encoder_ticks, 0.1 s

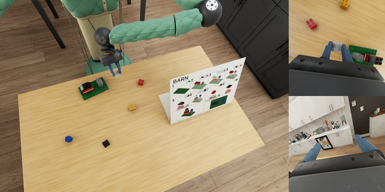R joints 55 57 -9 131 47 -76 -136, 689 -382 677, 99 15 -7, 13 -98 -14, 110. L joints 85 25 -106 132 -132 93 117, 557 -27 104, 47 6 -88, 11 -99 -1, 31. Torso joints 679. Camera 1038 -111 857, -35 21 -91, 39 92 6
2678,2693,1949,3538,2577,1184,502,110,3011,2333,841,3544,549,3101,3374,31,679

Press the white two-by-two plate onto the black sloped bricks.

2677,2693,1949,3539,2577,1185,502,110,3005,2259,862,3499,569,3122,3396,19,679
